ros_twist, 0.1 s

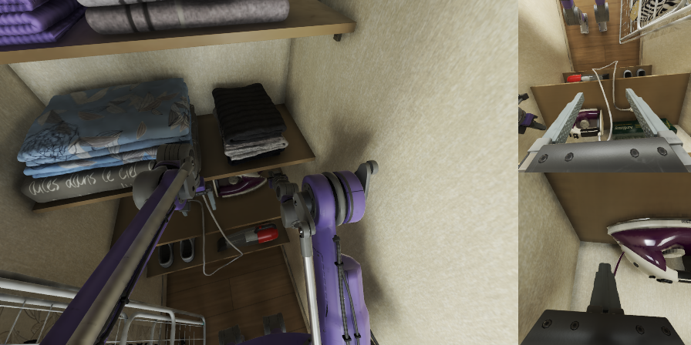R 626 -224 802, 84 0 -55, 0 100 0, 0. L 405 87 974, 0 0 -100, 0 100 0, 80. Camera 33 -19 1565, 62 -15 -77, -24 -97 0

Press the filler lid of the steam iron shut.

right_twist: {linear: {x: 0.000, y: 0.000, z: 0.000}, angular: {x: 0.00, y: 0.00, z: 0.00}}
right_gripper: {position: 0.000}
left_twist: {linear: {x: 0.000, y: 0.000, z: 0.000}, angular: {x: 0.00, y: 0.00, z: 0.00}}
left_gripper: {position: 0.080}
